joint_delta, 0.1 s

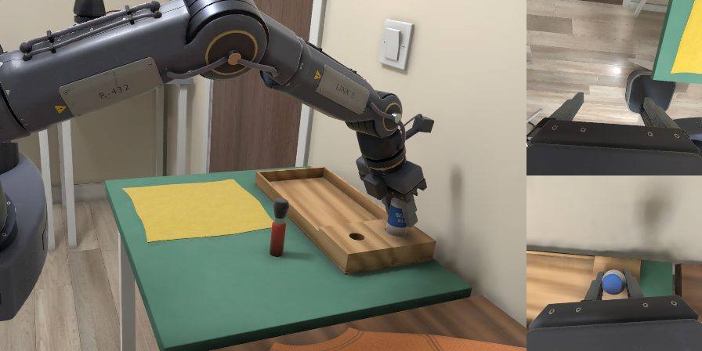R joints 2 67 9 51 -34 37 7, 759 -163 74, 49 9 -87, 18 -98 0, 35. L joints 31 1 -3 115 -20 54 -23, 300 418 180, 0 0 -100, 0 -100 0, 110. Torso joints 500. Base. Camera 174 -848 455, 39 85 -36, 92 -38 8

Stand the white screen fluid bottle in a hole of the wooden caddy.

R503509497501499489501490 B500500500
